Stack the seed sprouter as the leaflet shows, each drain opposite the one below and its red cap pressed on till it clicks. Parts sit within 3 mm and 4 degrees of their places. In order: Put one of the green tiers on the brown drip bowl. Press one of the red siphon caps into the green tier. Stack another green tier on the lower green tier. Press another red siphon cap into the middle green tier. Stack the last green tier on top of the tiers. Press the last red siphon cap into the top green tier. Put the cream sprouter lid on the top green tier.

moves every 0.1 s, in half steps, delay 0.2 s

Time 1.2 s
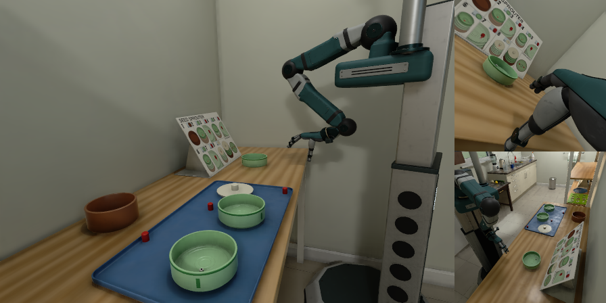C512 R580565521463588530438453562096t515488623i524605624m506606625e574468532

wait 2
Ri501500500
Ri502500500m501500500
Rm502500500
Rm502500500
hold
Ri501500500
hold
Rt500501500i500499500m500499500
R503496507494506500500t500511501i500485501m500488500
R509492518484514502500t500512501i500485501
R516488530473526502500t500515501i500487500m500488500
R523484541465536503500t500513500i500489500m500488500
R529482545459542506500t500512500i500488500m500488500
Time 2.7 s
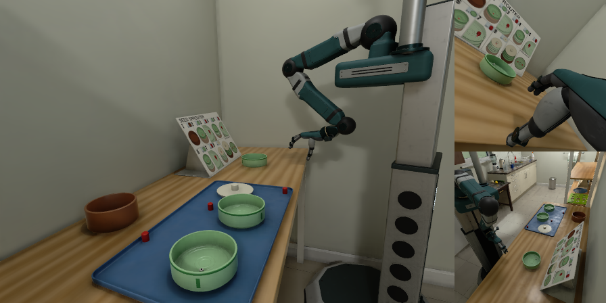C512 R581564523465590526443458571080t515499624i524591625m506596625e577462536

R532484543460544507500t500512500i500488500m500488500
R534486542462544507500t500512500i500488500m500488500
R538488541464546506500t500510500i500488500m500488500
R541490538464546508500t500509500i500488500m500488500
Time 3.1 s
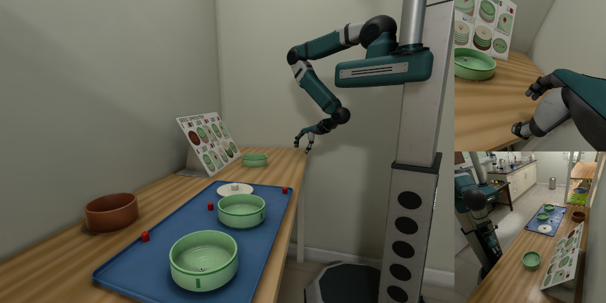C512 R587561531466593509471480594051t515513624i524578625m506581625e587446547

R544490534464548508500t500509500i500495500m500489500
R546490533466548507500t500508500i500496500m500495500
R547490531469548508500t500504500m500496500
R550492529469550508500t500500499
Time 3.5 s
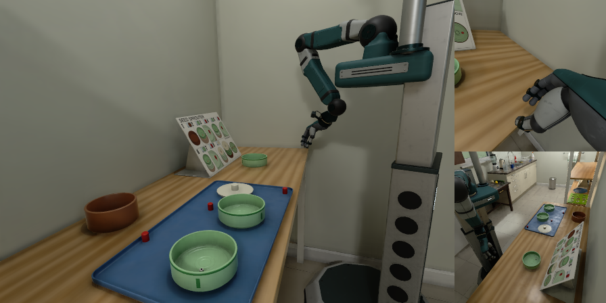C512 R596558538461592497507506600027t515525625i524566626m506567626e600432552

R552492527471550507500t500506499i500496499m500495499
R553492524471550507500t500501500i500499500m500499500
R554492522471552507500t500506499i500497499m500498499
R558490520473552507500t500499500i500502500m500502500
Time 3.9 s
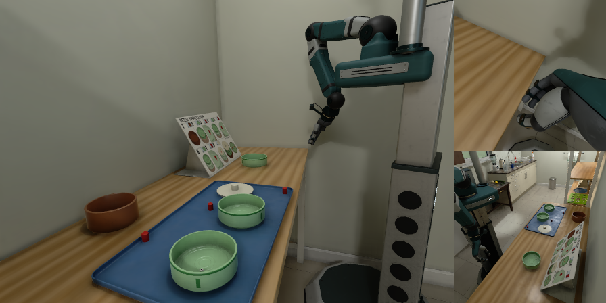C512 R605556544452587493541530586018t515529624i524563625m506563625e613421554

R559490518474552506500
R559490513474552506500t500498501
R559488509474552506500
R561488506474552506500
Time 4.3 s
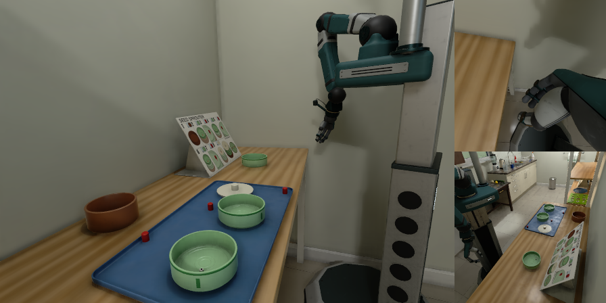C512 R616554548444583496568548556019t515530624i524564625m506564625e626412553

R562490503474552506500
R559490502476550505500
R553492498478546504500
R542500498482538503500
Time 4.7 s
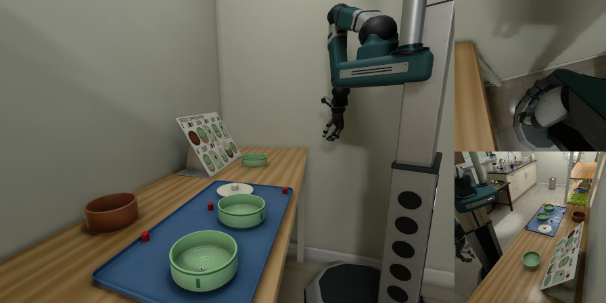C512 R628552549440580504580558515020t515529625i524564625m506565625e639405550

R530506499488526503500
R516508498494514500500
R506504500498506501500
hold
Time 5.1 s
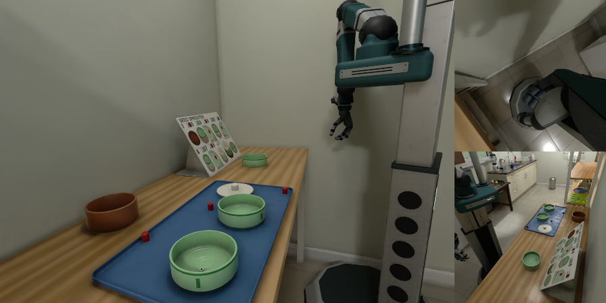C512 R636552549441580509579560488020t515529625i524564625m506565625e645405549

hold
hold
B500500504
B500500511
B500500519
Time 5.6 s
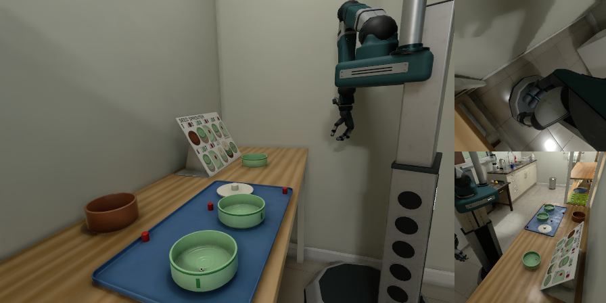C512 R637552549441580510579560487020t515529625i524564625m506565625e645405549

B500500525
R497500499 B500500532
B500500539
B500500545
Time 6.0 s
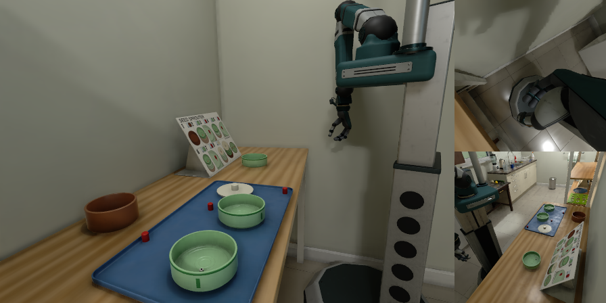C512 R632552548440580506579560492020t515529625i524564625m506565625e639405549

B500500551
B500500557
B500500562
B500500566
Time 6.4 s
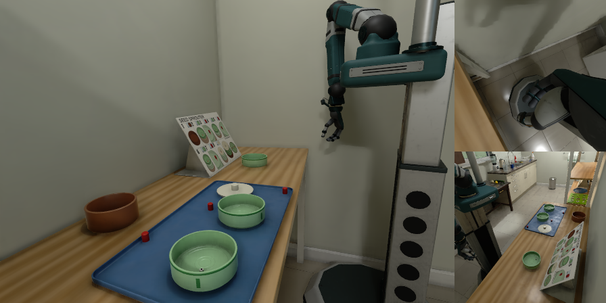C512 R620552545440580498580560503020t515529625i524564625m506565625e626405547

B500500571
B500500575
B500500577
B500500579
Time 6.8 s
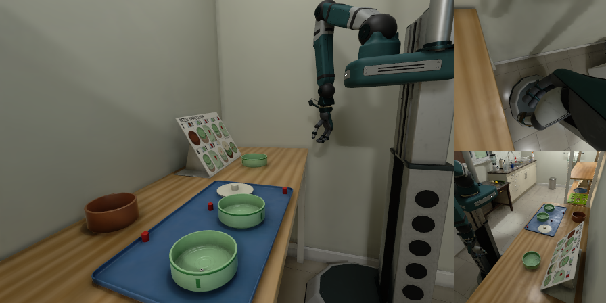C512 R604552538442580485577560520020t515529625i524564625m506565625e609405541

B500500582
B500500584
B500500584
B500500585
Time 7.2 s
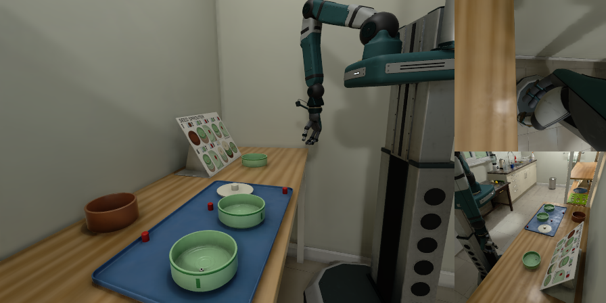C512 R588552526447580472570560538020t515529625i524564625m506565625e592405530

B500500584
B500500583
B500500581
B500500579
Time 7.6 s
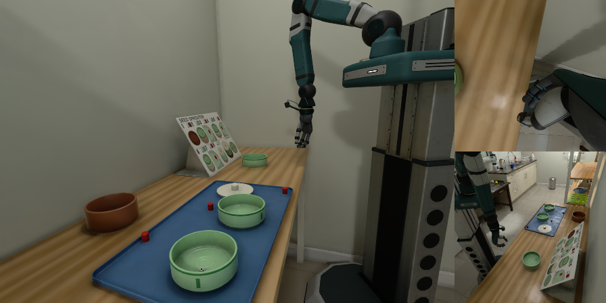C512 R574552509456580459558560554020t515529625i524564625m506565625e577405514

B500500576
B500500572
B500500568
B500500564
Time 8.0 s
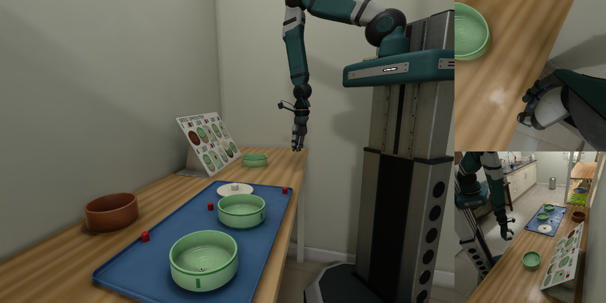C512 R566552492467580450544560567020t515529625i524564625m506565625e568405498

B500500558
B500500553
B500500548
B500500542
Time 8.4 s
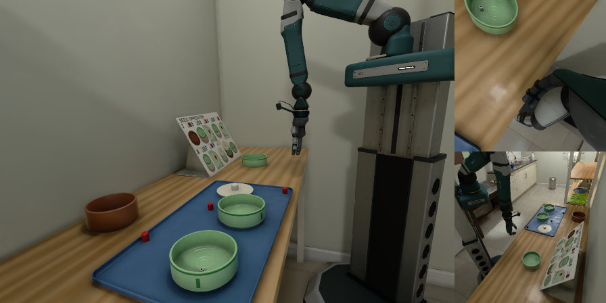C512 R562552476476580445531560574020t515529625i524564625m506565625e563405483

B500500534
B500500527
B500500521
B500500514
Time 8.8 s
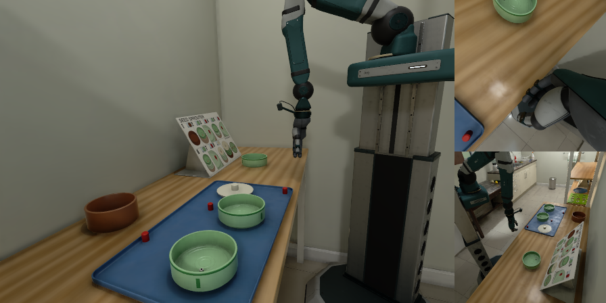C512 R562552466483580442522560577020t515529625i524564625m506565625e562405474

R501500502 B500500507
B504500501
B513500499
B525500499
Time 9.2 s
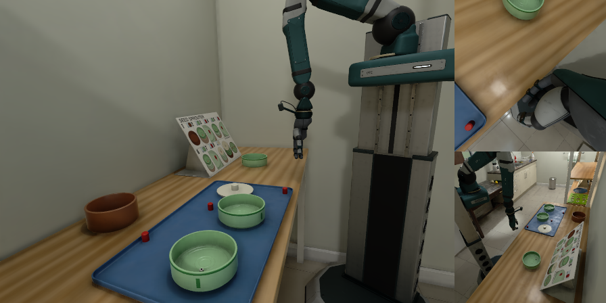C512 R562552463485580442519560578020t515529625i524564625m506565625e561405472

B536500500
B546500500
B554500500
B560500500
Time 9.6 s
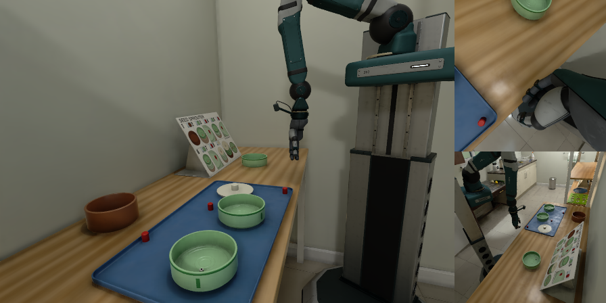C512 R553552456485580442519560578020t515529625i524564625m506565625e550405462

B564500500
B565500500
B565500500
B561500500
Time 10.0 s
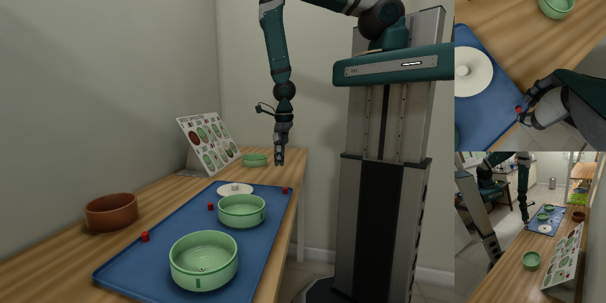C512 R532552438485580442519560578020t515529625i524564625m506565625e530405444

B556500500
B549500500
B539500500
B529500500
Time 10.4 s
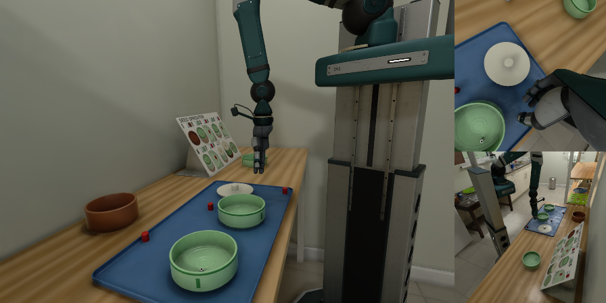C512 R513552421485580442519560578020t515529625i524564625m506565625e511405428

B517500500
hold
hold
R509512505500504500500 B500500500
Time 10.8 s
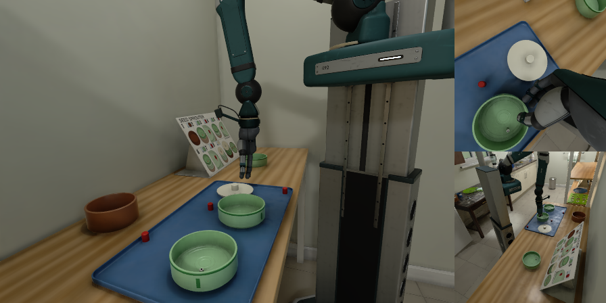C512 R505552414485580442519560578020t515529625i524564625m506565625e505405423

R509528507500506500500
R506544504
R503552501500502500500
R503554501
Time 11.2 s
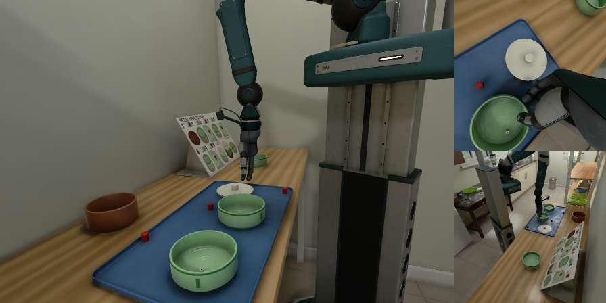C512 R506556415484580442521560577020t515529625i524564625m506565625e502411425

R500552500
R500546500
R500536500t500506500i500496500m500495500
R500526500
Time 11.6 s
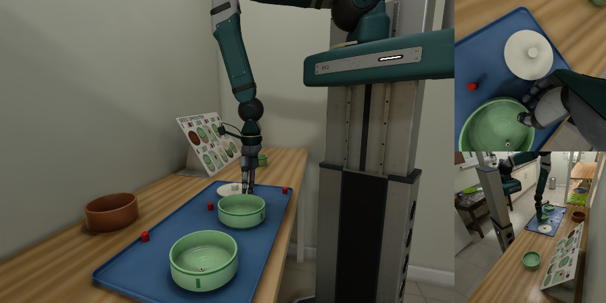C512 R506568415484580442522560577020t515529625i524564625m506565625e498423426

R500516500t500506500i500496500m500495500
R500508500i500496500m500495500
Rt500499500i500496500m500495500
Ri500496500m500501500
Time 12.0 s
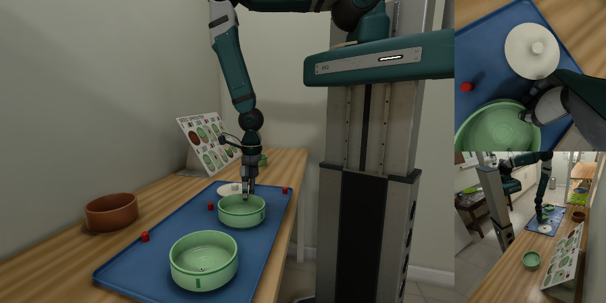C512 R506573415484580442522560577010t515535625i524560625m506560625e497427426

Ri500495500
R500498500t500502499i500499500m500499499
R500486500t500507498m500496499
R498470501t500510498i499498499m500494499
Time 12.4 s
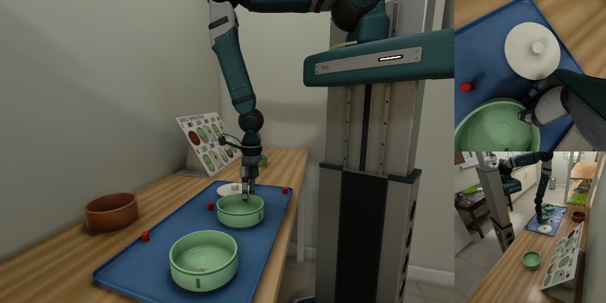C512 R506573415483580442522560577010t515533625i524556626m506559625e497427426

R485454500499506498500t500508498
R465444499499512498500i499496498
R439444498499522498500i499496498m500496498
R416450499500528496500m500496498
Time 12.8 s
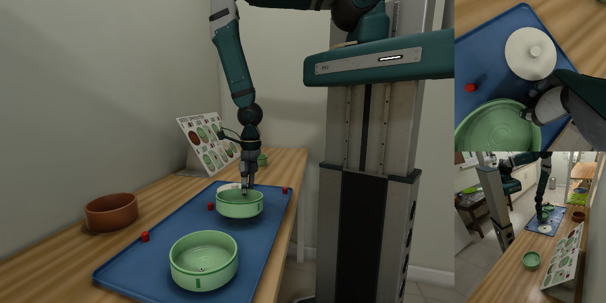C512 R504566415482580443525560576003t515538624i524556625m506556625e499417424

R404460497500532494500i500498500
R400466497500536496500
R397472496500536496500
R396478492500536496500
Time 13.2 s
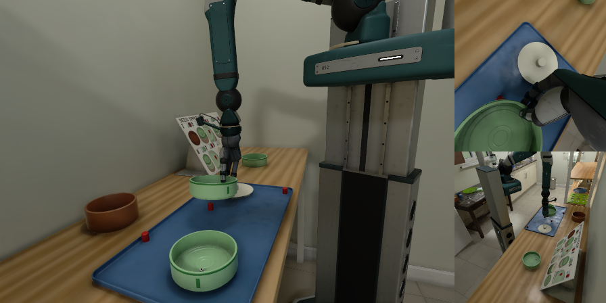C512 R485556415473581448542559569003t515538624i523555625m507555625e502408418

R393482491502538495500
R393484491502538495500
R392488489503538497500
R392492487503538497500
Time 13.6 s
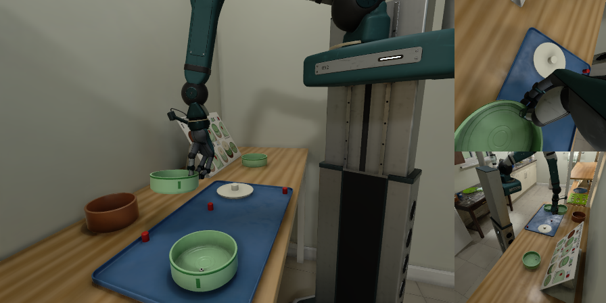C512 R462551414463583458562556554002t515538624i524555625m507555625e500411413

R395496486503536497500
R402500487503532497500
R418504489504528499500
R434508492502522499500
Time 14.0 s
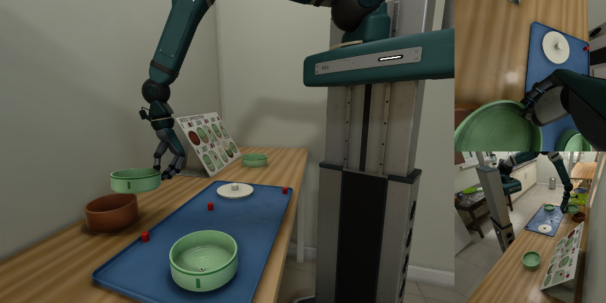C512 R439550411456585472577552536002t515538624i524555625m507555625e495422409

R453514495503516501500
R469516497501510502500
R484510498
R496504500
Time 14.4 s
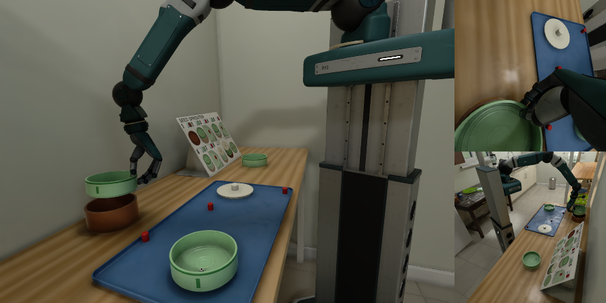C512 R426552410454587481583550525002t515538624i524555625m507555625e493434408

hold
R503500501500502500500
R500498500
hold
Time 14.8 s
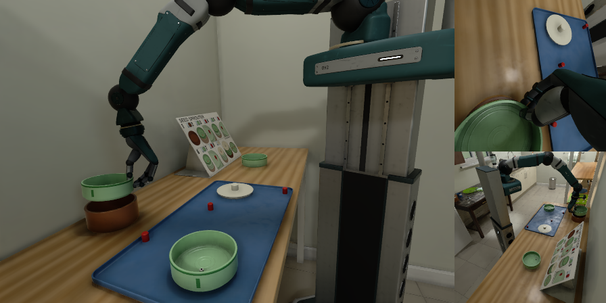C512 R424553410453586481583550525002t515537624i524555625m506555625e493435408

R500500500
R499510498500504496500
R500518494501506493500
R500524494500504496500
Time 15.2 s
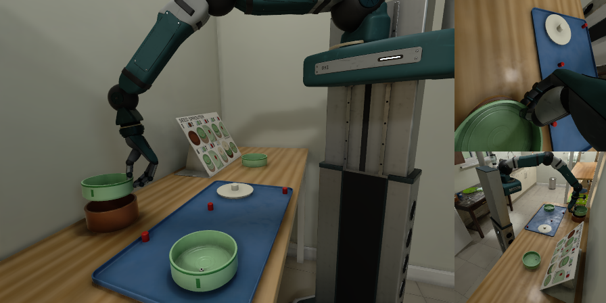C512 R424553410454587482584550524002t515538624i524555625m506555625e492437408

R499526498
R501522502500502500500
R501516502
hold
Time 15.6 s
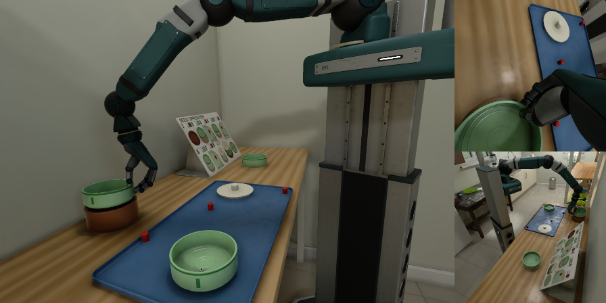C512 R424559409456588484586546522002t515537624i524555625m506555625e492443407

hold
hold
R500502500499498498500
R500502500499496496500t501503500
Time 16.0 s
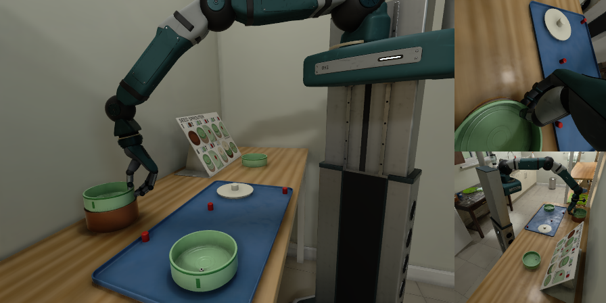C512 R424560409456588484586546521002t515537624i524554625m506555625e492444407

R501502502t500501500i500499500m500499500
Rt500499500i500501500m500502500
R500502500500500500500t500498499i500504500m500504500
Rt500496499i500506500m500506500
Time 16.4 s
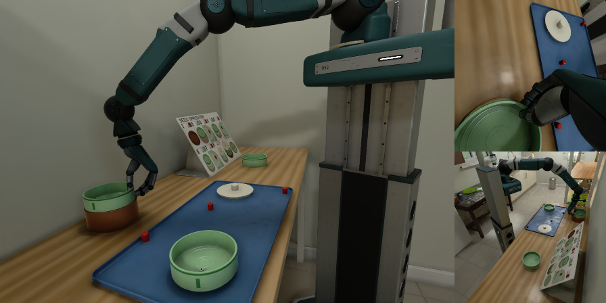C512 R424561409458589483586545522003t515536624i524554625m506554624e492445407

R500500500
Rt500498500i500505500m500504500
Rt500499501m500503501
Rt500499501
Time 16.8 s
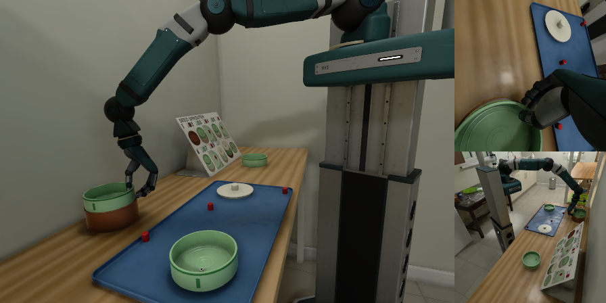C512 R424561409458589483586545522012t515532623i524560625m506560624e492446407

hold
hold
R500480500
R500460500500498500500t501498500i500503501m500502500
R503444497499490503500
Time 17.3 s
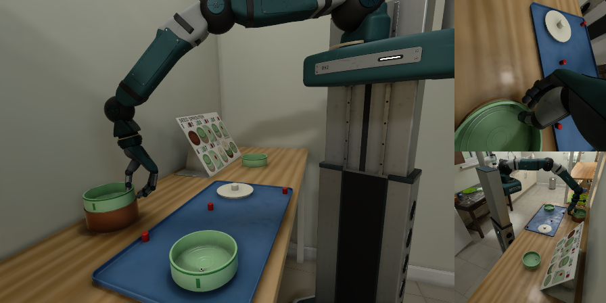C512 R424560409458589483586545522016t515531624i524562625m506562625e492444407

R506440493496476506500m500502500
R509456486493452516500t500499500
R515480477494432522500
R517494472494422524500
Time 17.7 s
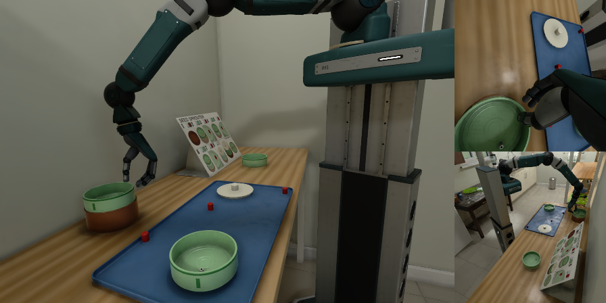C512 R425549408457587475581549533020t515529624i524565626m507564625e494429407

R515500473499418524500
R513502473501418525500
R513504473505420524500
R514506471510420524500
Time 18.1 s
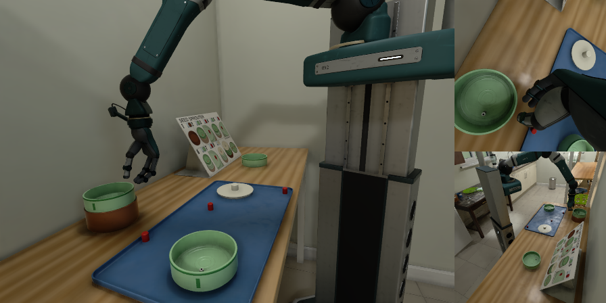C512 R429547401465579449540562568021t515529624i524565626m507565625e496420406

R513508469512420525500
R512510470516422524500
R512510470519422525500
R513512467520422524500
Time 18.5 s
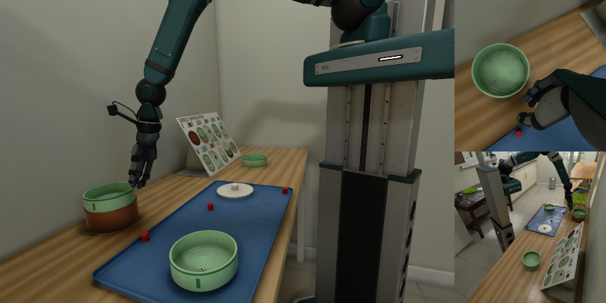C512 R432549394485578440482558579021t515529624i524565626m507565625e497418404

R514512464525424525500
R516516464527424526500
R516518464530426527500
R514520464532428526500
